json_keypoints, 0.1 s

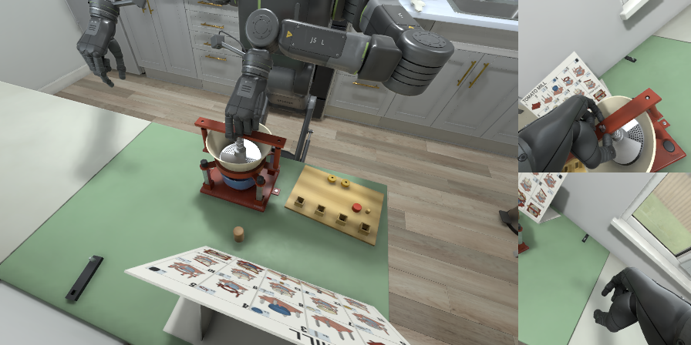R 413 -374 231, 0 0 -100, 100 -1 0, 16, tips 15 25 124, 15 69 125, 7 44 74, -10 40 66, -21 39 60. L 465 15 189, -1 -2 -100, -100 2 1, 13, tips 18 -27 107, 17 -65 108, 7 -45 63, -10 -42 56, -22 -42 51. Base. Camera 866 191 562, -62 -19 -76, -32 95 3
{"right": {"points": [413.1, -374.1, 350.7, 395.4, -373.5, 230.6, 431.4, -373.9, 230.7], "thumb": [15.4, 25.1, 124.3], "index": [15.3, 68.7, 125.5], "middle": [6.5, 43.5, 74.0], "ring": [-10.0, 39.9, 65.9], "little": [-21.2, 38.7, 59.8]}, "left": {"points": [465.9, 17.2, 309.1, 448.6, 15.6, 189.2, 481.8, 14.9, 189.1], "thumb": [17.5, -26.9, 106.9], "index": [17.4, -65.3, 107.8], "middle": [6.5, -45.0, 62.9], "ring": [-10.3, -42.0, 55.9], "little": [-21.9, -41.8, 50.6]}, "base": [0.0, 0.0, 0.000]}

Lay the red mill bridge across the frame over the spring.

{"right": {"points": [413.0, -374.1, 350.7, 395.3, -373.6, 230.6, 431.4, -374.0, 230.7], "thumb": [15.3, 25.3, 124.3], "index": [15.7, 68.5, 125.3], "middle": [6.5, 43.7, 73.5], "ring": [-10.0, 39.9, 65.8], "little": [-20.9, 38.6, 59.9]}, "left": {"points": [466.4, 17.6, 305.7, 455.8, 15.9, 185.8, 475.8, 15.5, 185.7], "thumb": [18.3, -40.6, 101.0], "index": [20.0, -51.5, 101.0], "middle": [6.6, -44.3, 62.5], "ring": [-10.5, -42.2, 55.8], "little": [-21.4, -41.8, 50.5]}, "base": [0.1, 0.0, 0.000]}
